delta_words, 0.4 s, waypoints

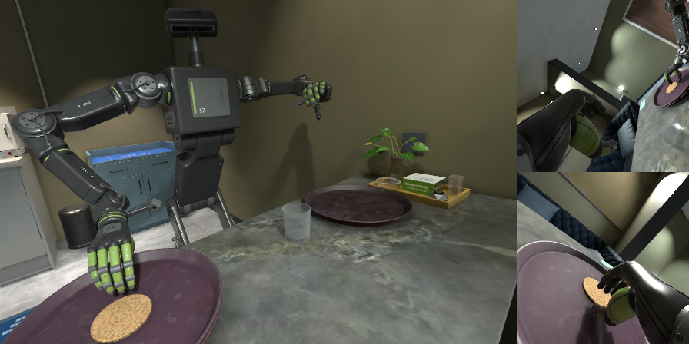R -292 317 412, 26 84 -47, 41 -54 -74, 28, tips 15 26 124, 21 68 125, 4 68 125, -13 68 122, -27 70 109. L 185 7 810, -8 65 -75, 52 68 53, 55, tips 15 -12 125, 21 -81 126, 4 -82 125, -13 -82 122, -28 -85 109. Camera 363, -2 25 97, 100 8 0

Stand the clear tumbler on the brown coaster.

R up 20 away 30 tipaway 0 open 14t500493500i500506500m500507500r500507500l500507500 L right 0 tipaway 0 close 1t500501500i500500500m500500500r500501500l500500500
